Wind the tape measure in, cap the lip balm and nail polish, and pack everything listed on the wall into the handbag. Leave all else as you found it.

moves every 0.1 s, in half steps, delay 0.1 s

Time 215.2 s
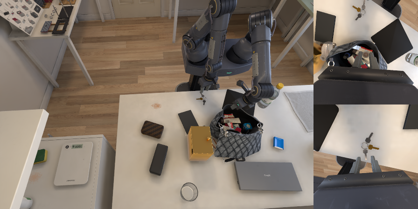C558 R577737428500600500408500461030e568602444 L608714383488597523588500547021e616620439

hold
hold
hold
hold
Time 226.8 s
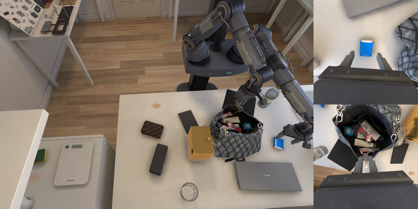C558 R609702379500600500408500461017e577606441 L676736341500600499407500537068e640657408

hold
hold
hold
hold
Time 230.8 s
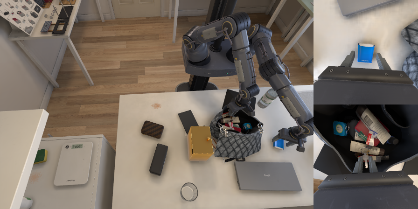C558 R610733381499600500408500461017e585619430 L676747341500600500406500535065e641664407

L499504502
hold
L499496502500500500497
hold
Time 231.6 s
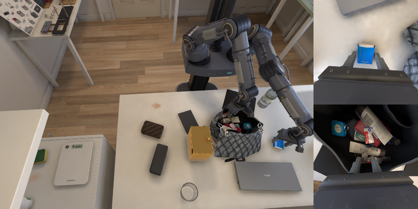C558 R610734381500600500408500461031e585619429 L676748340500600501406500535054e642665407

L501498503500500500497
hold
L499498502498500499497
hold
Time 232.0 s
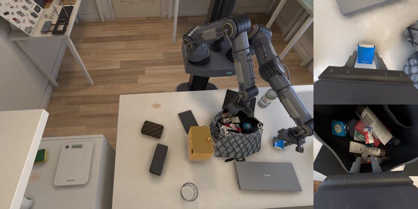C558 R610734381500600500408500461031e585619429 L676748340500600500406500535048e641665407

L499498502500500500497
hold
L499498502500500500497
hold
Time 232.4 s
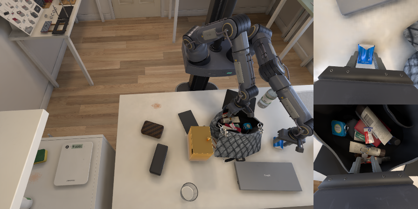C558 R610734381500600500408500461031e585619429 L676748340500600500406500535042e641665407

L498498503500500500497
hold
L499498502500500500497
hold
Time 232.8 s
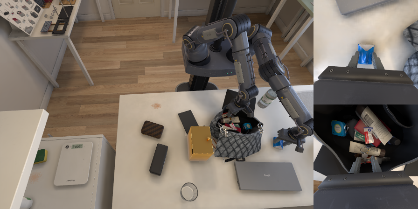C558 R610734381500600500408500461031e585619429 L676748340500600501406500535036e641665407

L499498502500500500497
hold
L499498502500500500497
hold
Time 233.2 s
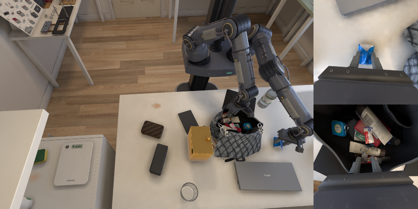C558 R610734381500600500408500461031e585619429 L676748340500600501406500535030e642665407

L501498503500500500497
hold
L499498502498500499497
hold
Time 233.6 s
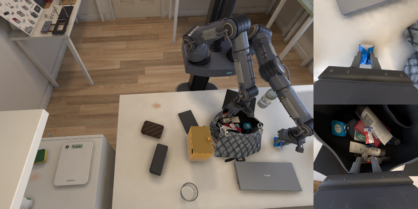C558 R610734381500600500408500461031e585619429 L676748340500600500406500535024e641665407

L499498502500500500497
hold
L499498502500500500497
L498498503
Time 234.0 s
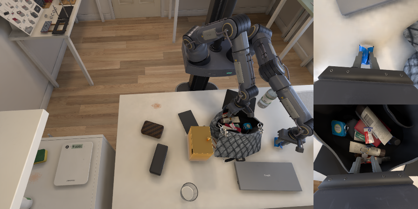C558 R610734381500600500408500461031e585619429 L676748340500600501406500535018e641665407

L498498503500500500497
hold
L499498502500500500497
hold
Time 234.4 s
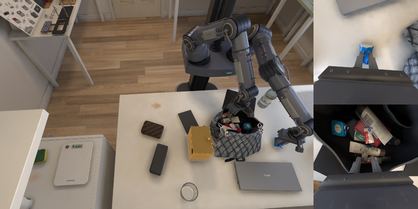C558 R610734381500600500408500461031e585619429 L676748340500600501406500535012e641665407

L499498502500500500497
hold
L501498503500500500497
hold
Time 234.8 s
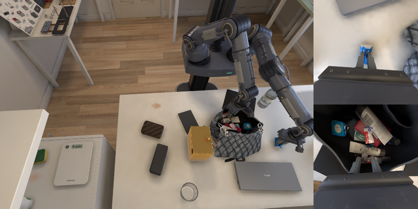C558 R610734381500600500408500461031e585619429 L676748340500600501406500535002e641665407

L499498502498500499497
hold
R499496502 L499494502
R499482502 L499480502500500500507
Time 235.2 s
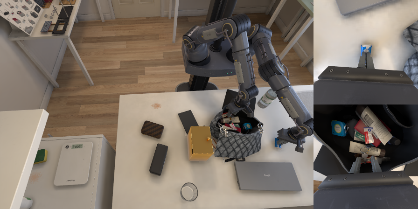C558 R610734381500600500408500461031e585619429 L676748340501600500406500535001e641665407

R499466502 L499460502
R499448502 L499440502
R499442502 L501430503
R499448502 L499436502
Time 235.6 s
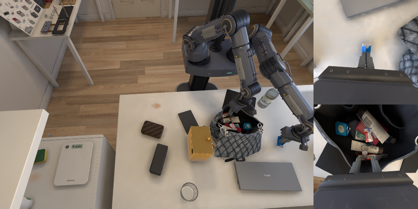C558 R610725381500600500408500461031e582614433 L676737340501600500406500535002e640658408

R499464502 L499450502
R499480502 L499470502
hold
hold
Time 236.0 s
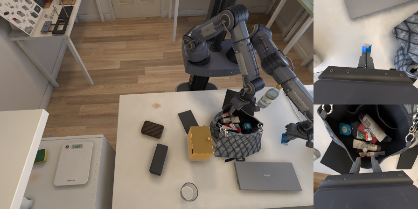C558 R610720381500600500408500461031e581612435 L676730340500600500406500535002e640655409

hold
hold
R488486497498502499539 L483480509
R469474489494506499500 L465458519
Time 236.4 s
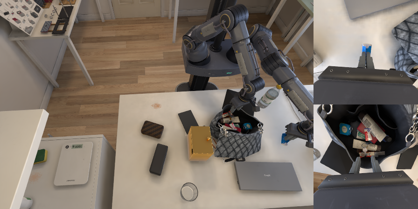C558 R610719380500600500408500462031e581612435 L675730341500600500406500535002e639654409

R435478475488510497500 L442432526
R408492464484516495500 L431420533
R391498456482520494500e452488499 L420416536
R389498455482520494500 L415422540e444442548
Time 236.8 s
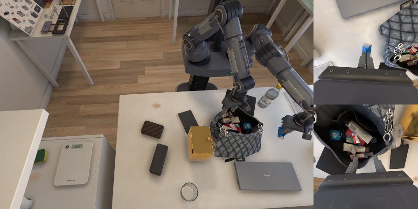C558 R592717373502599489404499472061e571608437 L661714347501600500406501535002e627643417

R391498456481520496500 L408438545
R393502457481520496500 L400458547
R406518463483516497500 L394478549
R425538469486512496500 L393492550
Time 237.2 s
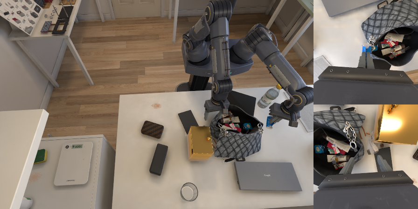C558 R570718364503597477401499485070e561607435 L641705357501600500406501535002e613634430

R456560483492508498500 L395500551
R482570494496504500500 L405506546
R499566502 L437522532
R503550502 L472532516
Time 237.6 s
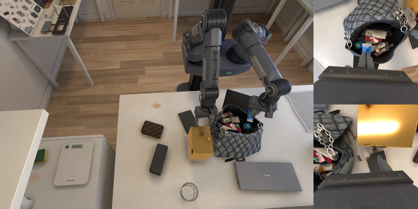C558 R564732362503596473401500489070e559614427 L622707366501600500406501535002e601633441

R503526502 L492524505
R502506501 L501508503
hold
hold
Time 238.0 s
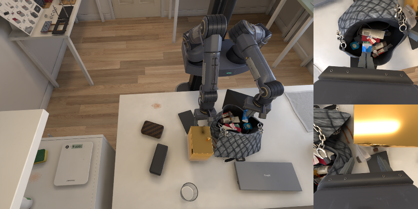C558 R564735362503596473401500489070e559616425 L621710367501600500406500535002e600635441

hold
hold
hold
R503498502 L503500502
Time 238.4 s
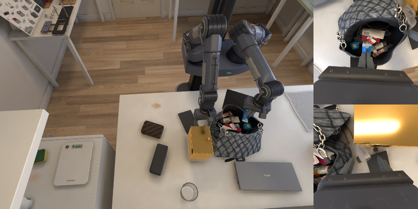C558 R564735362503596473401500489070e559616425 L621710367501600500406500535002e600635441

hold
L502498501
hold
hold
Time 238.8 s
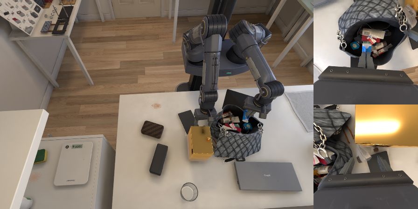C558 R564735362503596473401500489070e559616425 L621710366501600500406500535002e600635440

hold
R502498501500500500497 L501522503
R502498501498502499500 L501548503
R502508501495514497500 L502570501
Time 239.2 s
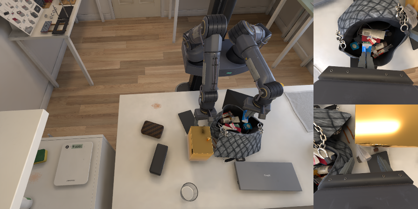C558 R565735362503596472401500489067e559616425 L621715367501600500406500535002e599637440

R504520500490526494500 L502580501
R506534501488528493500 L503580502
R505544503490524494500 L502574504
R503544502493514496500 L501556503
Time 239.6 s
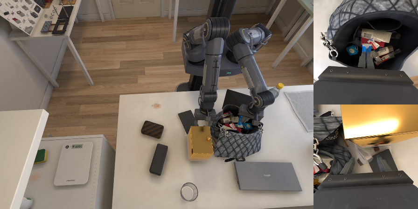C558 R565742362501594465400504507067e563619422 L621731366501600500406500535002e598644436

R503538502497504498497 L501542503500500500520
R502520501 L499520502
R501506503
hold
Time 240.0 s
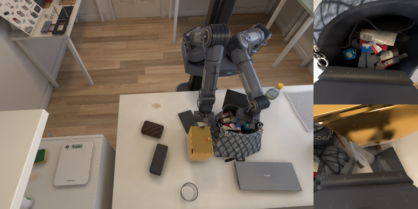C558 R565747362502593464401505509067e563623419 L621737367501600501406500535004e597647435

L502496501
R502498501500500500497
hold
R501498503500500500497
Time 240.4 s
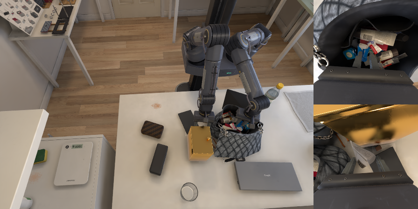C558 R566747362502593464401505509061e563623419 L621737366501600500406500535022e598647435

hold
R499498502499500502497
hold
R502498501500500500497
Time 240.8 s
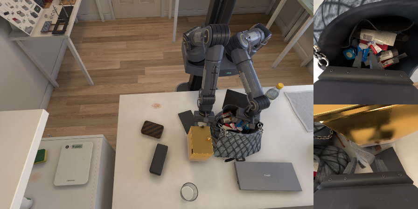C558 R565747362501593464401505509055e564623419 L621737366501600500406500535022e598647435

hold
R502498501500500500497
hold
R501498503500500500497
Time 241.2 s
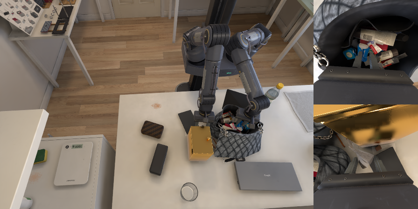C558 R566747362501593464401505509049e564623419 L621737366501600500406500535022e598647435

hold
R501498503500500500497
hold
R502498501500500500497
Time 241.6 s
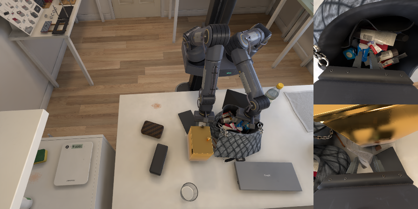C558 R566747362502593464401505509043e564623419 L621737366501600500406500535022e598647435

hold
R500500500500500500497
hold
R501498503499500502497
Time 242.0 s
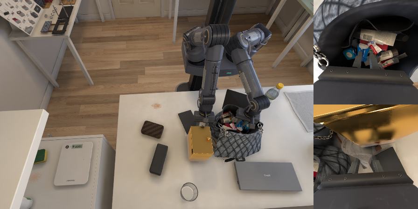C558 R565747362502593464401505509038e564623419 L621737366501600500406500535022e598647435

hold
R501498503500500500497
hold
R500498500500500500497
